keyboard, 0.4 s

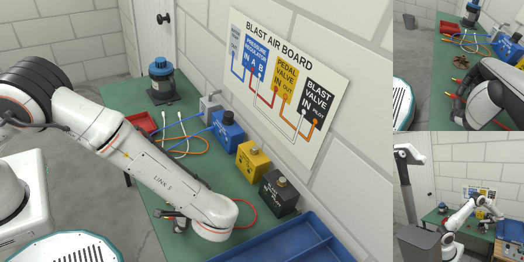R -51 775 457, -31 95 0, 2 1 100, 0, tips 25 52 154, 26 78 157, 9 62 97, -14 57 86, -30 57 78. Base. Camera 796, 1 67 74, 100 -1 0

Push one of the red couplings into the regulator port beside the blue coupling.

> r12 w1 thumb 1 1 0 index 0 -1 -1 middle 0 1 -4 ring -1 2 -4 little -1 1 -2
